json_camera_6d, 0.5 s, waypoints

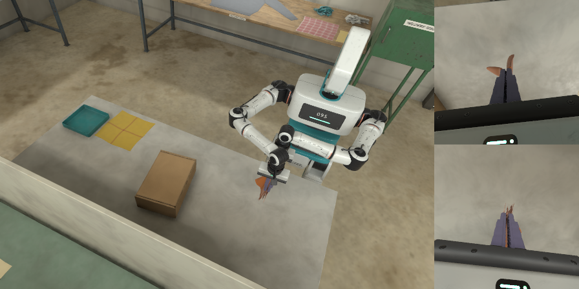R 237 206 1347, -4 61 79, -93 -31 19, 5. L 276 133 1415, -9 70 71, 93 31 -19, 2. Base. Camera 1327, 7 -65 -75
{"right": {"position": [0.237, 0.206, 1.347], "rotation": [-0.360, 0.728, -0.583, -0.932, -0.310, 0.188], "gripper": 0.005}, "left": {"position": [0.276, 0.133, 1.415], "rotation": [0.352, -0.649, 0.675, 0.932, 0.309, -0.189], "gripper": 0.002}, "base": [0.000, 0.000, 0.000]}

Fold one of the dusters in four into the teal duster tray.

{"right": {"position": [0.229, 0.205, 1.348], "rotation": [-0.354, 0.732, -0.582, -0.934, -0.312, 0.176], "gripper": 0.002}, "left": {"position": [0.267, 0.131, 1.416], "rotation": [0.351, -0.647, 0.677, 0.932, 0.313, -0.183], "gripper": 0.000}, "base": [0.000, 0.000, 0.000]}
